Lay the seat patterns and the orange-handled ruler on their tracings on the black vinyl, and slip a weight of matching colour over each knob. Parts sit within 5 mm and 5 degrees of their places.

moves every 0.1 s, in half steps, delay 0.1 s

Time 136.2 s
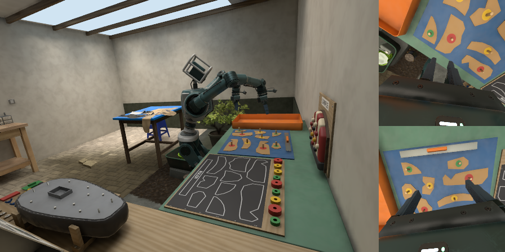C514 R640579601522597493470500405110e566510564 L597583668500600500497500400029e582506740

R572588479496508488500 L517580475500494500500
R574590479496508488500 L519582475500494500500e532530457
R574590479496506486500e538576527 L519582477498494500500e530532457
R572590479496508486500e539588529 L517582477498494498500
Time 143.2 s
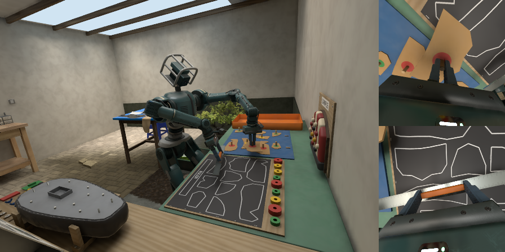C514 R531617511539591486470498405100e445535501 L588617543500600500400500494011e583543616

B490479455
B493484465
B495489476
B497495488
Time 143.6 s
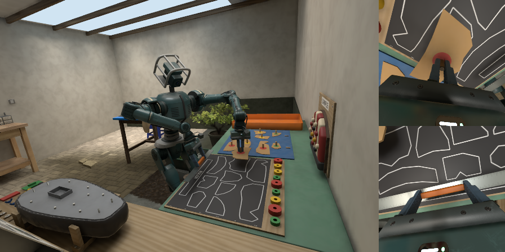C514 R504617500536591481456498410100e417535502 L565617523500600500400500509011e570543596

L502500501
hold
hold
hold
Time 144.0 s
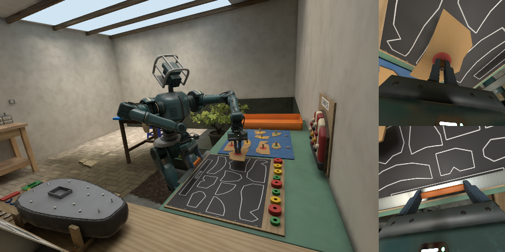C514 R501617499536591480454498411100e414535503 L562617521500600500401500511011e568543594

hold
hold
hold
R502508497 L498514499498500499500
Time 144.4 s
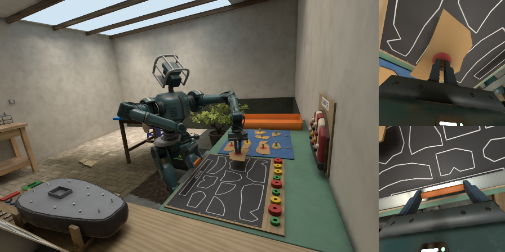C514 R501617499536591480454498411100e414535503 L562617521500600500401500511011e568543594

R504520495500498497500 L500530497
R502532497e501530496 L501544498
R500540500e499542494 L500552500
R500542500 L500550500
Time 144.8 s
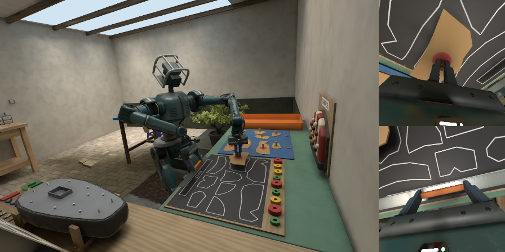C514 R501623498537591480455499411100e414539502 L562624521500600499401500511011e568546593

R500540500 L500540500
R499534502 L500524500
R499524502 L500512500
R500514500
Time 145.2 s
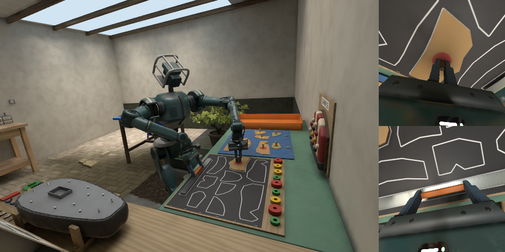C514 R501631498537591480455498411100e416545501 L562632521500600499401500511011e567551592

R500506500
L500500500
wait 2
R499502502500500500510 L500502500498500499518
hold
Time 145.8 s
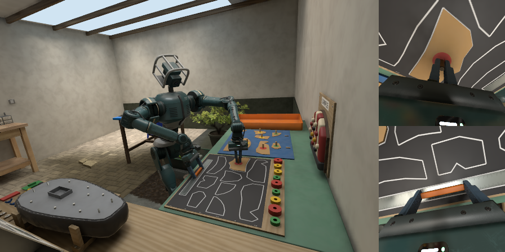C514 R501633498537591480455498411100e416546501 L562632521500600499401500511011e567552592

hold
hold
hold
R500502500500500500500
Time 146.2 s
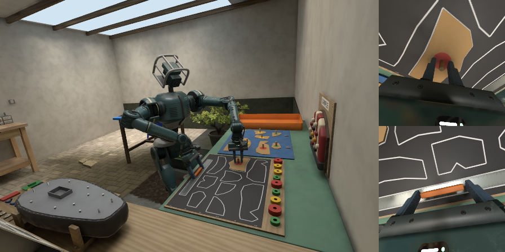C514 R501633498537591480455498411110e416546501 L562633521501600498401501511029e567552592

R500488500 L500486500
R501464498 L500462500
R503442492502504501500 L500446503
R504438485504508505500 L505442506502498501500e507462508
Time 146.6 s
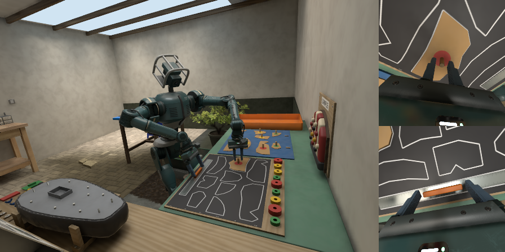C514 R501627498537591480455499411110e415545501 L562627521501600498401501511029e568550593

R510450460509520514500 L513454512502492501500
R519470424518538529500 L524472525500486500500
R525486414525546534500 L529490532502484501500
R525496424525544526500 L530498527502484501500
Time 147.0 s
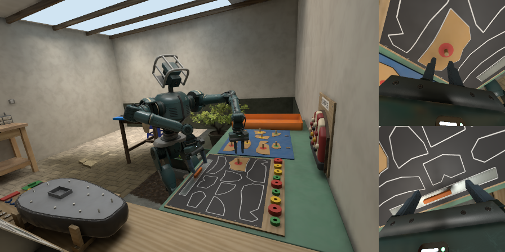C514 R504618486519597484437499422110e421539502 L566619525501600499400501503029e571543597

R519502432523540522500 L524502525502486501500
R514504445520532517500 L517502520500490500500
R511502463513520510500 L513502512500494500500
R504502478506510505500 L508500506
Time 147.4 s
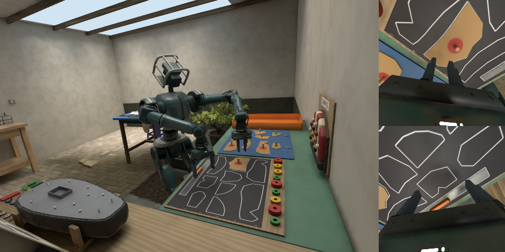C514 R508618473501600499419500441110e440544504 L571619530500600499400500494029e575542602

R502500491502504501500
hold
R500500500
hold
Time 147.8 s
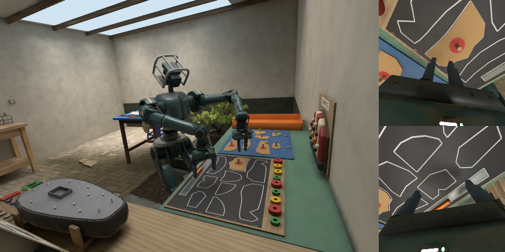C514 R509618471500600501417500444110e444545505 L571619530500600499400500493029e576542603

B501501503
B503505512
B505509523
L503502502 B507513534
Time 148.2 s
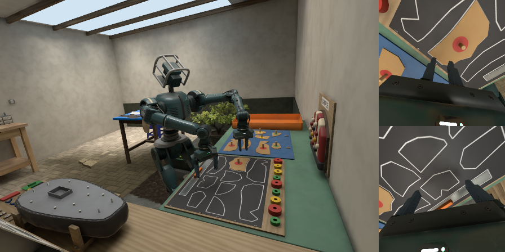C514 R513619473500600500419500442110e447545504 L575619533500600500400500491029e577542604

B509518544
B511521554
B512524562
B513527568
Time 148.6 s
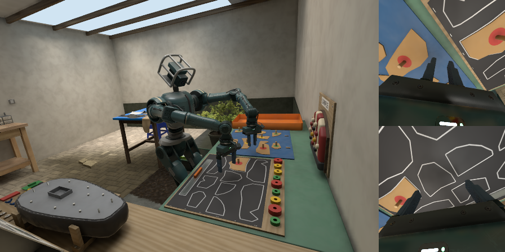C514 R544619484500600500428500431110e470545505 L596619553500600500403500477029e586542621

B514529572
B515530575
B515530577
B515530577
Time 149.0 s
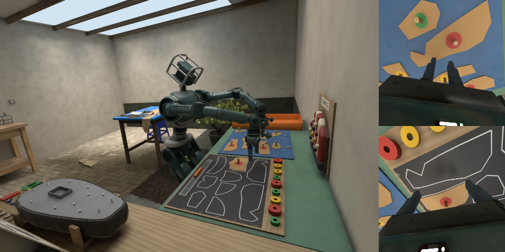C514 R587619510500600500445500416110e510545514 L622619589500600500410500455029e597542653

B514529574
B514528570
B513526564
B512523558
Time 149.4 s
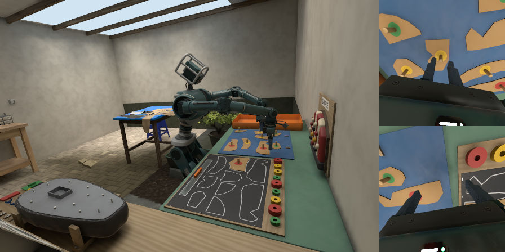C514 R623619545500600500466500406110e548545531 L640619629500600499423500437029e601542687

B510519549
B508515540
B506511529
B504507518
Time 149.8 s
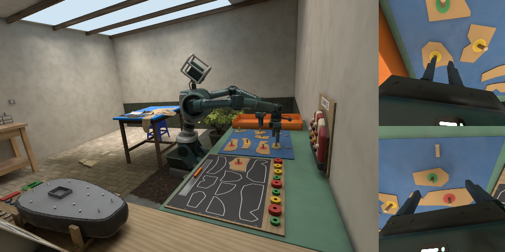C514 R642619571500600500479500402110e571545548 L646619657500600499432500426029e599542710

B501503508
hold
hold
hold
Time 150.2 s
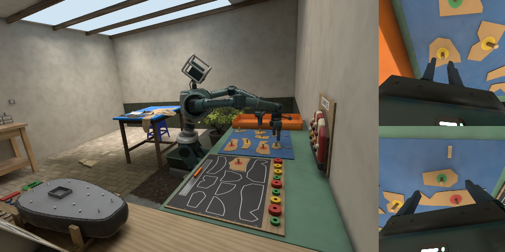C514 R644618575500600500481500402110e575545552 L646619661501600500434500425029e598542715

hold
hold
hold
R502508500500500498460 L500510498
R506520501500500498460 L498520498
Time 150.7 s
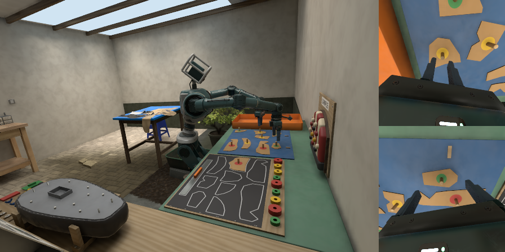C514 R644618575500600500481500402110e575545552 L646619661501600500434500425029e598542715

R504532501500500498460 L498532498
R500540502500500500460 L500540500
R500542500500500500460 L500542500
R502538500500500500460 L500538500
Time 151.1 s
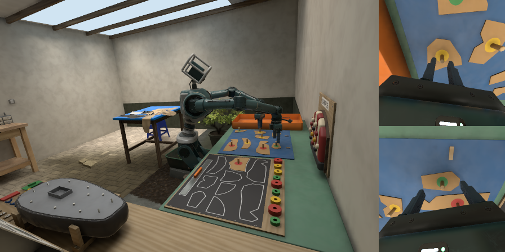C514 R645625575501600500481500402083e576549553 L646626661500600500434500425029e599546714

R500528500500500500460 L500530500
R500518500500500500464 L502520500
R500508500
hold
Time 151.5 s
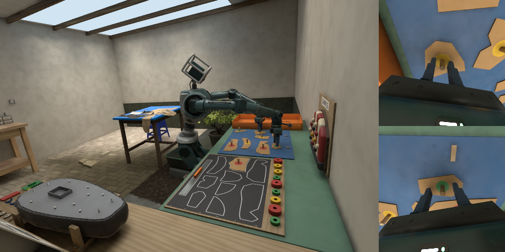C514 R645631575501600500481500402047e576553555 L646632660500600500434500425029e599550713

hold
R500500500
R500500500500500500471 L500500500500500500471
hold
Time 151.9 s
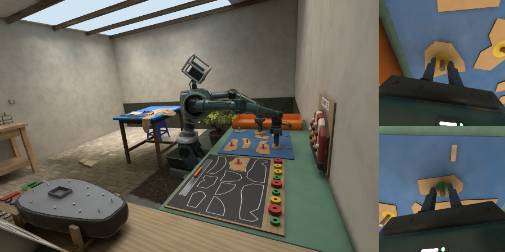C514 R645632575501600500481500402029e576553555 L646633660501600500434500425029e599550713

hold
hold
hold
hold
